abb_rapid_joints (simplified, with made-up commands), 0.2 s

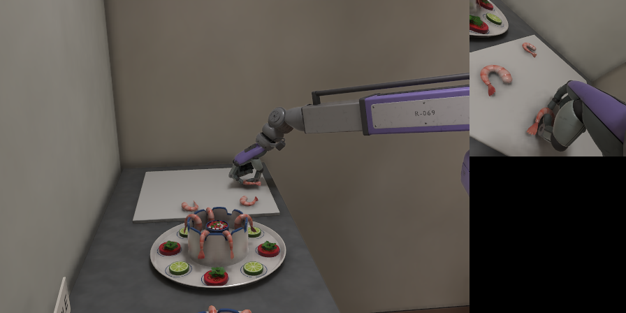R joints 26 78 162 31 -54 -58, 716 -230 20, 0 0 -100, 95 31 0, 0, tips 17 37 103, 18 62 104, 7 32 74, -8 29 67, -17 31 59. Torso joints 703. Base. Camera 396 1002 532, 26 -91 -31, -96 -27 -1
MoveAbsJ [26.3,78.1,162.1,31.4,-54.1,-57.9], v10, fine, tool0;
g_MoveTo 0.0;
Set_thumb [17.4,36.8,103.5];
Set_index [18.3,62.4,104.0];
Set_middle [6.7,32.5,73.7];
Set_ring [-7.7,29.0,67.0];
Set_little [-17.0,30.9,59.1];
Set_torso [703.2];
Set_base [0.0,0.0,0.0];

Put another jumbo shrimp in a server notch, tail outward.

MoveAbsJ [23.5,80.6,141.5,27.9,-53.5,-50.3], v500, fine, tool0;
Set_thumb [17.5,39.1,102.3];
Set_index [18.3,59.6,103.1];
Set_middle [6.6,32.5,73.5];
Set_ring [-8.7,28.9,64.3];
Set_little [-16.5,31.2,59.9];
Set_base [-0.1,0.1,0.0];
